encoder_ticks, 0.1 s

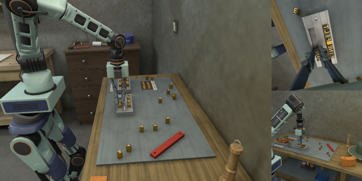R joints 68 41 72 120 -48 57 -60, 425 -81 60, 0 0 -100, 100 1 0, 15. Torso joints 415. Base. Camera 460 -929 517, 5 90 -44, 100 -7 -3
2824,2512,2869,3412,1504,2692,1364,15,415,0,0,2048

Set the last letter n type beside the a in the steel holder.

2820,2518,2860,3413,1496,2688,1367,9,416,0,0,2048
